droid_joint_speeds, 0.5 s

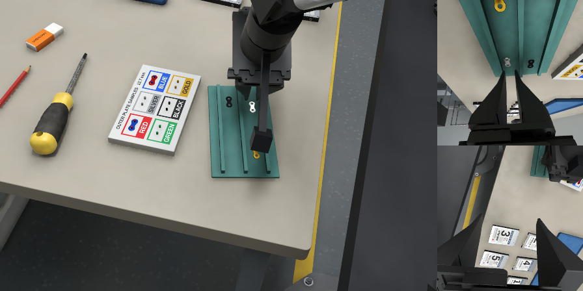R joints 16 -21 115 76 80 87, 244 -171 217, 11 21 -97, 93 32 17, 75. L joints 48 25 111 15 79 -20, 329 -29 30, 17 -48 -86, 95 32 0, 13. Camera 255 495 548, 14 -62 -77, -95 -29 6

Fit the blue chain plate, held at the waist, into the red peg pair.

[0.00, 0.00, 0.00, 0.00, 0.00, 0.00, 0.00, 0.00, 0.04, 0.01, -0.04, 0.00, 0.02, 0.83]
